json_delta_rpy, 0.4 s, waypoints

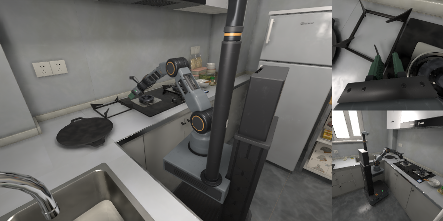R 696 -79 88, 67 33 -67, 41 -91 -4, 26. Base. Camera -211 661 512, 55 -71 -44, -79 -61 -1

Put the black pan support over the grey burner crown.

{"arm": {"position": {"x": 5.8, "y": 41.2, "z": 0.7}, "rotation": {"roll": -5.8, "pitch": 8.1, "yaw": 12.8}}}
